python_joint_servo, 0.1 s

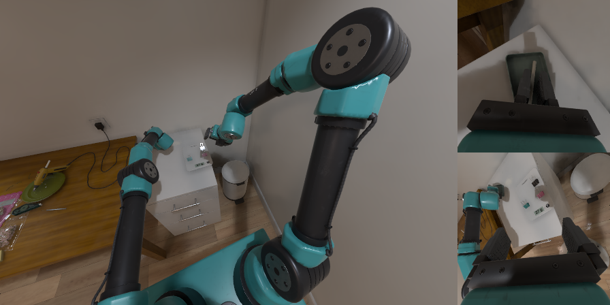R joints 0 20 119 111 -7 89, 556 -198 990, 61 16 -78, -34 -83 -44, 94. L joints -6 90 24 103 -38 88, 947 116 730, 72 35 -60, 54 -82 18, 15. Camera 41 -32 1499, 60 -27 -75, -41 -91 0
right.servo_j([-0.002, 0.354, 2.083, 1.943, -0.125, 1.556])
right.gripper.move(0.094)
left.servo_j([-0.096, 1.565, 0.415, 1.799, -0.662, 1.536])
left.gripper.move(0.015)

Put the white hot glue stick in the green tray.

left.servo_j([-0.097, 1.561, 0.420, 1.799, -0.662, 1.537])
left.gripper.move(0.021)
